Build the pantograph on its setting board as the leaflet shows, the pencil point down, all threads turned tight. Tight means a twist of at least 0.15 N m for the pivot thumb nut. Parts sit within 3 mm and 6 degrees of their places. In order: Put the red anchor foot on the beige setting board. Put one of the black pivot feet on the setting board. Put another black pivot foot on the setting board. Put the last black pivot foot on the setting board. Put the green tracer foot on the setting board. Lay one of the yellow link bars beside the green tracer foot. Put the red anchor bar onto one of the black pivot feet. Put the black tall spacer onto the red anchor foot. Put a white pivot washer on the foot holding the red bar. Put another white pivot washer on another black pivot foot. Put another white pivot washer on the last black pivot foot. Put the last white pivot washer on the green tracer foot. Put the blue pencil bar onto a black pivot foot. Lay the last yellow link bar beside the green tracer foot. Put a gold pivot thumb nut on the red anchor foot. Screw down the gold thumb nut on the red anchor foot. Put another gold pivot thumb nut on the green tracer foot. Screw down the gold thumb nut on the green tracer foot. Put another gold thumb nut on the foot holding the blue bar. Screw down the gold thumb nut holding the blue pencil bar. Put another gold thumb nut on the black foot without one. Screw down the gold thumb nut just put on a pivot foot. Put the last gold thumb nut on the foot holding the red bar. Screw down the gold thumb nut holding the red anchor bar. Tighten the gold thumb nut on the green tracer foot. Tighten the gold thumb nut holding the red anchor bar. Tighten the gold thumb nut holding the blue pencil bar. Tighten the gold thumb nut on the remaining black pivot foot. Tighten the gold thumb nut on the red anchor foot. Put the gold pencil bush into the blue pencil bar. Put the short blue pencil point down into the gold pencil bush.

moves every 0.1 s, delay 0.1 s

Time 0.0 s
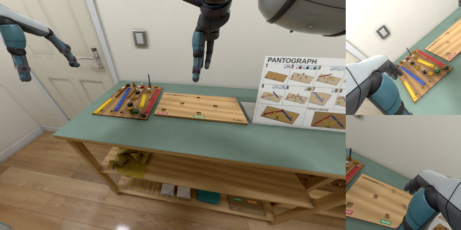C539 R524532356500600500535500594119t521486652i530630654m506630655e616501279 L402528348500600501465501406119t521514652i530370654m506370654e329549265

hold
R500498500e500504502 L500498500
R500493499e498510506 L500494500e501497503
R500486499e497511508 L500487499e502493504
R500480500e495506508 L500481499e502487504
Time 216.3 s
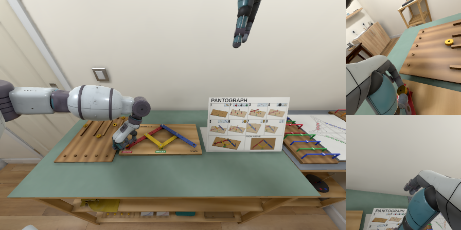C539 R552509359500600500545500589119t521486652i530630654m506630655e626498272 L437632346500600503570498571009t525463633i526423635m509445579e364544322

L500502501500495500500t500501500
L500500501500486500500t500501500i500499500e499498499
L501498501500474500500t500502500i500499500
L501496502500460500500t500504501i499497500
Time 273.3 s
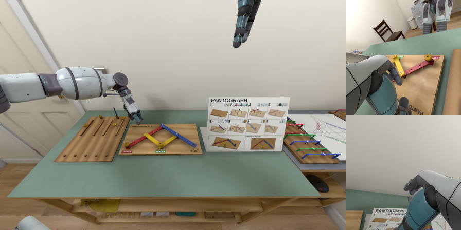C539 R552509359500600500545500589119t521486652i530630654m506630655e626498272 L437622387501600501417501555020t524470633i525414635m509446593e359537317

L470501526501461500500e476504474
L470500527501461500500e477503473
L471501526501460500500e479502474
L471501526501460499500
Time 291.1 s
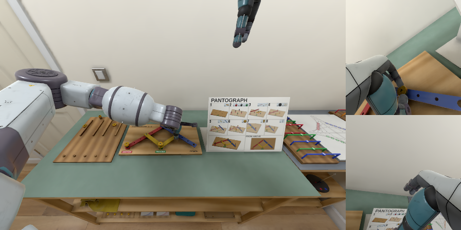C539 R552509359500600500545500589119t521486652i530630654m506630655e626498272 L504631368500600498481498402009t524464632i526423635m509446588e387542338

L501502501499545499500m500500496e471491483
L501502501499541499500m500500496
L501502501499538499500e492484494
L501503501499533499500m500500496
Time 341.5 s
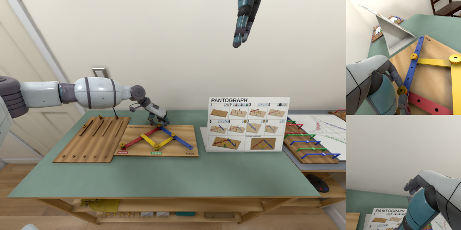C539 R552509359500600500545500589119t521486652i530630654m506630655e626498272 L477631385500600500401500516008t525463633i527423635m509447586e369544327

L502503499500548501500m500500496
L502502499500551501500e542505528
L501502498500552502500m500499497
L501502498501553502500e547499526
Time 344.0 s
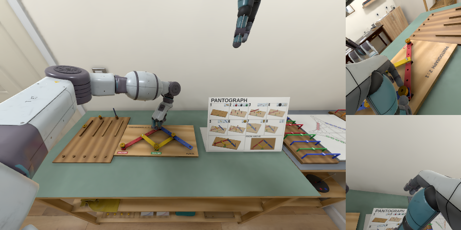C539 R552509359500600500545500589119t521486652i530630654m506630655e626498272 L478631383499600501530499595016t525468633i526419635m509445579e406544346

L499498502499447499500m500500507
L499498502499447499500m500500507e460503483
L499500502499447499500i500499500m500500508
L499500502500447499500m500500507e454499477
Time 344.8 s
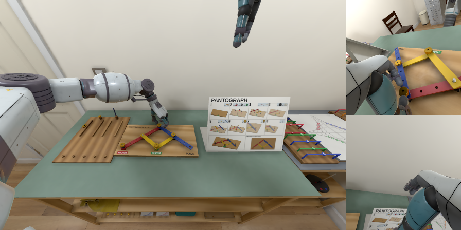C539 R552509359500600500545500589119t521486652i530630654m506630655e626498272 L478630385498600497409500542016t524467633i526417635m509445593e374544330

L498501500501458499500
L498501500501462499500
L498502500501467499500e482489484
L499502500502472500500
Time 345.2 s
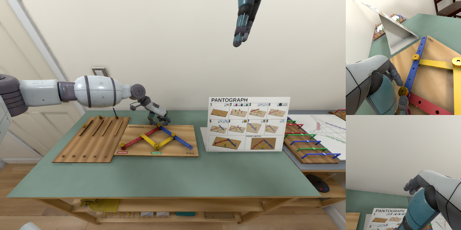C539 R552509359500600500545500589119t521486652i530630654m506630655e626498272 L477630385500600497401500486015t524467633i526417635m509445593e365540323

L500500500502483500500
L500501499501493499500
hold
hold
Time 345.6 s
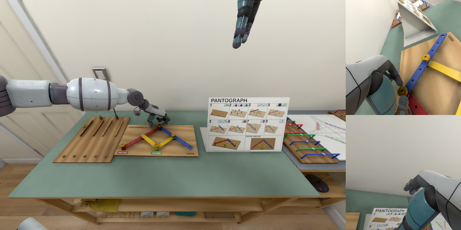C539 R552509359500600500545500589119t521486652i530630654m506630655e626498272 L477631385501600498406501466015t524467633i526417635m509445593e363539321

hold
L500500499t500497500i500503500
L499500499500501500500t500495500i500505500
L499501499
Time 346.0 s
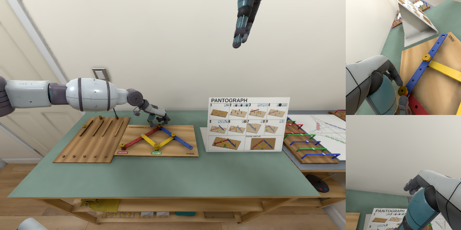C539 R552509359500600500545500589119t521486652i530630654m506630655e626498272 L477631385502600499406501467014t524466633i526418635m509445593e363539321

L500501500500501500500i501505500
L500500500500502501500t500502500i500501500
L500500500500503501500t500500499i500503499m500500498
L501501500500510500500t501497498i501505497m500501496
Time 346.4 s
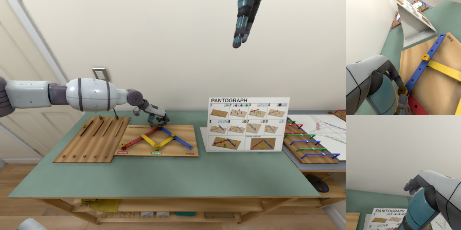C539 R552509359500600500545500589119t521486652i530630654m506630655e626498272 L477631385501600499405500469011t524464633i526421635m509445593e363539321

L501502500500519500500t501495498
L501502500500527500500t501493498i501506498m500500496e512508511
L502502500501533501500m500500496
L502503500501539501500m500500496
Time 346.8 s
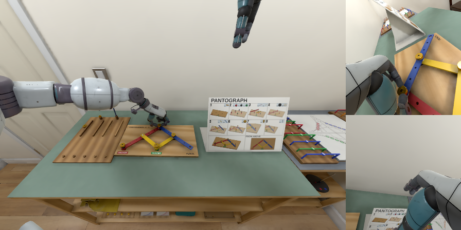C539 R552509359500600500545500589119t521486652i530630654m506630655e626498272 L477631385500600499400500496008t525463632i526423634m509446588e367542325

L502503499500544501500t500495499m500500496e533509525
L502503499500549501500m500500496
L502502499500552501500i501506498m500500496e544504529
L502503498500553502500
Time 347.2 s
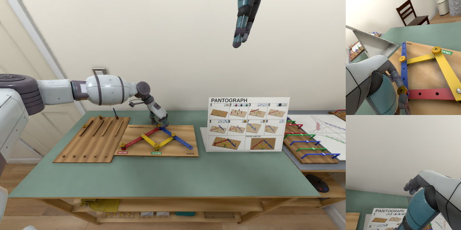C539 R552509359500600500545500589119t521486652i530630654m506630655e626498272 L478632385500600501416499555008t525462632i526423635m509446583e381546335

L501502499501553502500m500499497e548500527
L501502498501553502500
L500502498501554502500e543496520
L499503498500554503500
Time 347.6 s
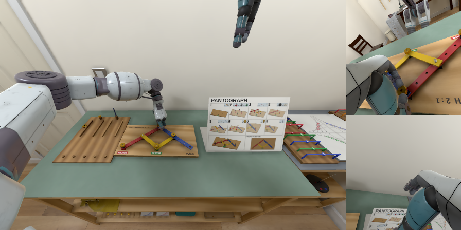C539 R552509359500600500545500589119t521486652i530630654m506630655e626498272 L478632384501600503474497597008t525463632i526423634m509445579e397546343

L499502499500553503500e536492514
L499502498501552503500
L498501499501551502500e522489508
L498502499501544502500
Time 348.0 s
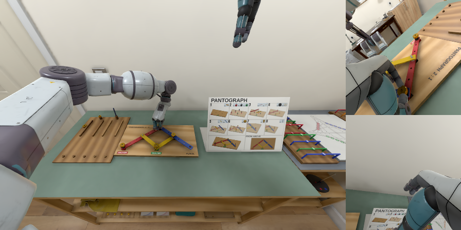C539 R552509359500600500545500589119t521486652i530630654m506630655e626498272 L478632383502600503545497589008t525463632i526423634m509445579e408543347

L498502500501534502500
L499502500501519502500
hold
hold
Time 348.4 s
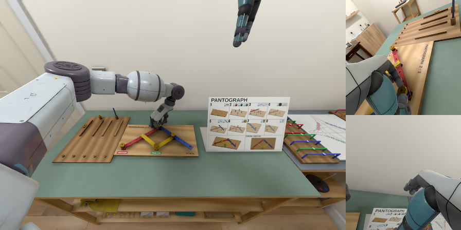C539 R552509359500600500545500589119t521486652i530630654m506630655e626498272 L478631383501600502576498565008t525463632i526423634m509445579e410541348

hold
Lt500497499i500503499
Lt501500500i500501500
L499502501501499500500t500501500i500499500
L500501501501497500500
L500501501500488501500t500501500i500499500e501499500
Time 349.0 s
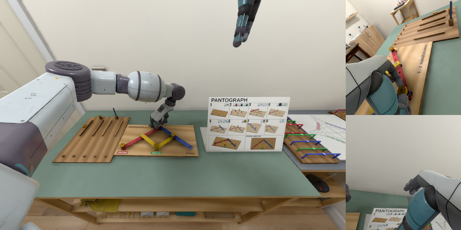C539 R552509359500600500545500589119t521486652i530630654m506630655e626498272 L478631383501600502576498565010t525464633i526422635m509445579e410541348

L500500501500478501500t500502500i500499500
L501498502500465501500t500504501i500497500
L501497502499456500500t500504500i500497500e488508496
L501496503499450500500
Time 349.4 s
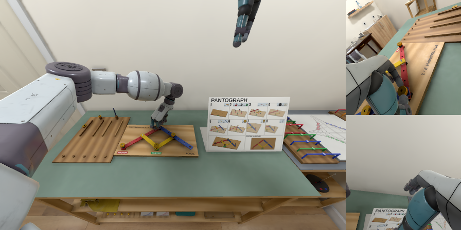C539 R552509359500600500545500589119t521486652i530630654m506630655e626498272 L478631383499600502549499587014t525467633i526420635m509445579e408543347

L500496503499447500500t500499500i500498500m500501504e474505491
L499499502499446500500i499499500m500500507e466505487
L499499503499446499500t499498500i499499500m500502509
L499498503500446499500m500500508e455502479
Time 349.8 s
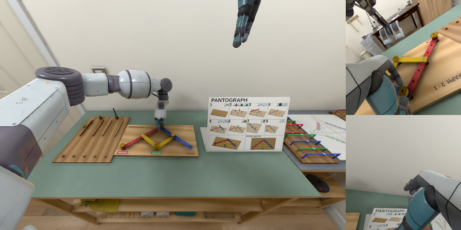C539 R552509359500600500545500589119t521486652i530630654m506630655e626498272 L478630384497600500479500598015t525467633i526418635m509446584e397545343

L498499502500446499500m500500506
L498499501500446499500m500499504e451497473
L497501501500447498500
L498500501501449498500e453493469
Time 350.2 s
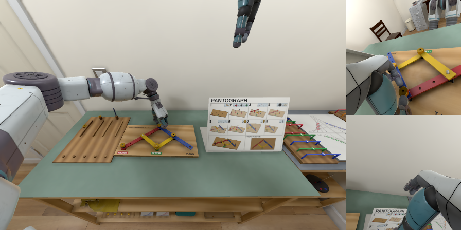C539 R552509359500600500545500589119t521486652i530630654m506630655e626498272 L478630385498600497419500558015t524466633i526417635m509446592e379544334

L497501500501452499500
L498500500501457499500m500500501
L499500500501462499500e476488480
L499502500501467500500
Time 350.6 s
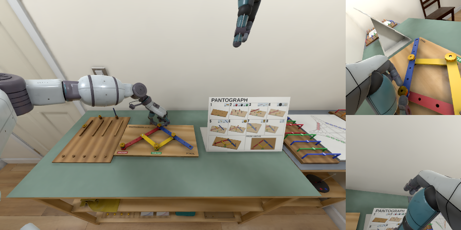C539 R552509359500600500545500589119t521486652i530630654m506630655e626498272 L477630385500600497400500499015t524466633i526417635m509446593e366541324

L499501500502472500500
L499501500502482499500
hold
L500500500
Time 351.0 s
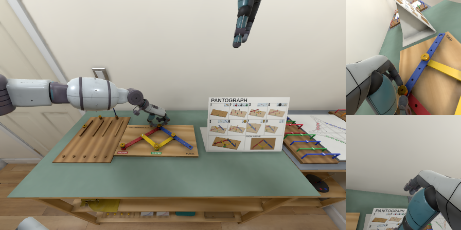C539 R552509359500600500545500589119t521486652i530630654m506630655e626498272 L477631385501600498406501466015t524466633i526417635m509446593e363538321

hold
hold
Lt500497501i500503501
L500500499500501500500t500495501i500504501
Lt500496500i500505500
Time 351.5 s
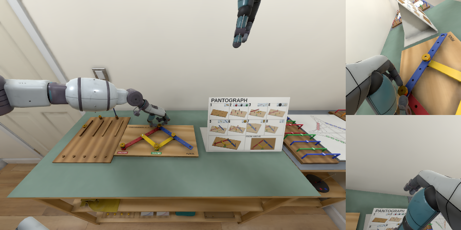C539 R552509359500600500545500589119t521486652i530630654m506630655e626498272 L477631385501600499406501467013t524465633i526419635m509446593e363538321

L500501500500502500500t500502500i501505500
Lt500500499i500502499m500500499
L500501500500503501500t501497498i501504498m500500496
L500501499500510501500t501493497i501505497
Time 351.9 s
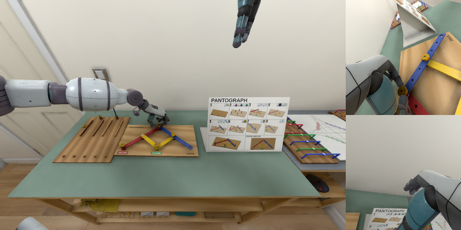C539 R552509359500600500545500589119t521486652i530630654m506630655e626498272 L477631385501600499405501469011t524465633i526422635m509446593e363538321

L501501500500519500500m500500496
L502502500500527500500t501493498i501506498m500500496e512508511
L502502500500533500500m500500496
L502503500501540501500m500500496e526509521
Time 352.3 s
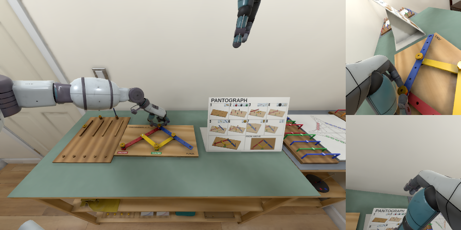C539 R552509359500600500545500589119t521486652i530630654m506630655e626498272 L477631385500600499400500496009t525463632i526422635m509446587e367541325

L502503500501545501500m500500496
L502503499501549501500e539507528
L502503498500552502500m500500496
L502502499500554502500e548502529
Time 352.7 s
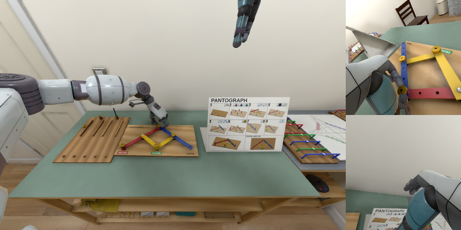C539 R552509359500600500545500589119t521486652i530630654m506630655e626498272 L477632385500600502417499555008t525462632i526422635m509446583e381544335

L502502499500554502500
L501502498500554502500t500495499i501506498m500499498e547498523
L501502497501554503500
L500501498501554503500e539493516
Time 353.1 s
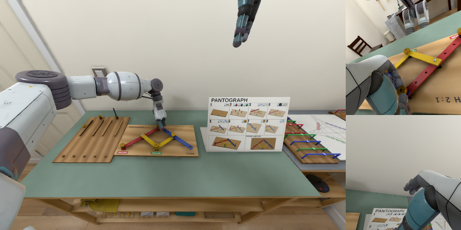C539 R552509359500600500545500589119t521486652i530630654m506630655e626498272 L478632384501600502476498597008t525463632i526423635m509445579e398545343

L500502498501554503500
L499501499501553503500e528489510
L499501498501552503500
L499501499500544502500e516488505
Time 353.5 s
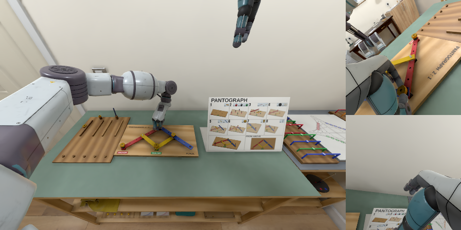C539 R552509359500600500545500589119t521486652i530630654m506630655e626498272 L478632383502600503547497588009t525463633i526423635m509445579e408541347

L498501499500534502500
L499501500501519502500
L499501500501508501500
hold
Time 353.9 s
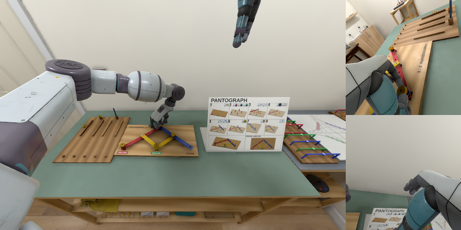C539 R552509359500600500545500589119t521486652i530630654m506630655e626498272 L478632383501600502578498563009t525463633i526423635m509445579e411539348

hold
hold
L500501501501499501500t499497499i500503499
Lt499500500i500501500
L500501501501498500500t500501500i500499500
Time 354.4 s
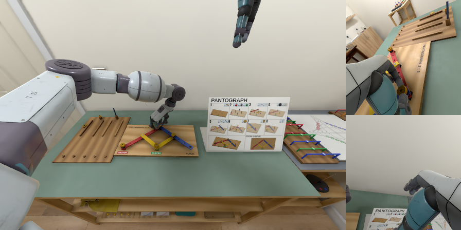C539 R552509359500600500545500589119t521486652i530630654m506630655e626498272 L478632383501600502578498562009t525463633i526423635m509445579e411539348

L499501501501497500500
L500500501501488500500t500501500i500499500
L501499501500478501500t500502500i500499500
L501497502499465501500t500504501i499497500e496506499
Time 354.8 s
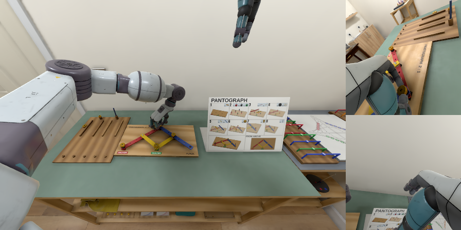C539 R552509359500600500545500589119t521486652i530630654m506630655e626498272 L478632383501600502571498570011t525464633i526421635m509445579e410541348

L501497503499455500500t501504500i500497499
L501496503499449500500t501502500e482505494
L500497502499446500500t500499500i500498500m500501506e474506491
L499497503499446500500m500502509
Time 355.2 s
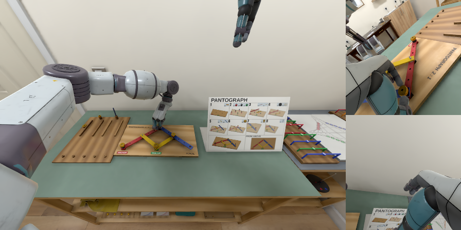C539 R552509359500600500545500589119t521486652i530630654m506630655e626498272 L478631383498600501517500598017t526468633i526418634m509445579e404543346

L499499502499445499500t499499500m500501511e459506483
L499499503500445499500m500500508
L499499503500445499500t499500500e452498476
L498500501500446499500m500499503
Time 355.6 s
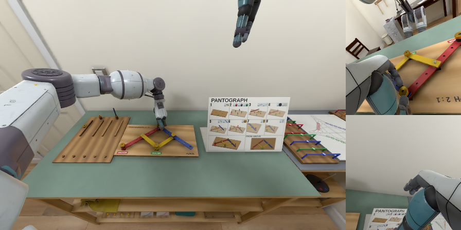C539 R552509359500600500545500589119t521486652i530630654m506630655e626498272 L478630385497600499445499584015t525467633i526417635m509446591e389544339

L497500501501446498500e449495469
L497500501501448498500
L498500500501452498500
L498502499501457499500e469491476
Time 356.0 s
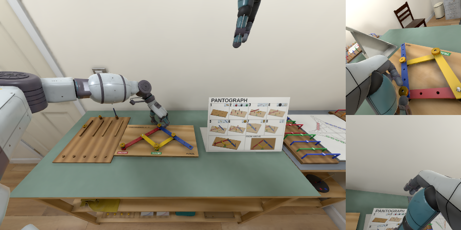C539 R552509359500600500545500589119t521486652i530630654m506630655e626498272 L477630385499600498404500526015t524467633i526417635m509445593e371543328

L499502500501462499500
L499501500501467499500
L499501499501472500500
L499500500502483500500e492491493
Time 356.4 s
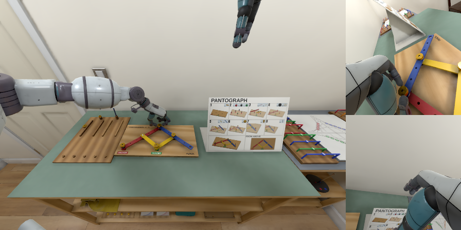C539 R552509359500600500545500589119t521486652i530630654m506630655e626498272 L477631385500600497403500476015t524467633i526417635m509445593e364538322

hold
hold
hold
L500500499500500500500
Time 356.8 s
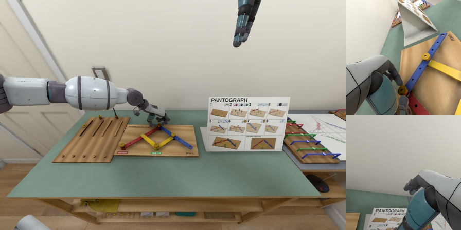C539 R552508359500600500545500589119t521486652i530630654m506630655e626498272 L476630385501600499406500467015t524467633i526417635m509445593e363536321

hold
hold
Lt500497500i500503500
L501501500500501500500t500495500i500504500
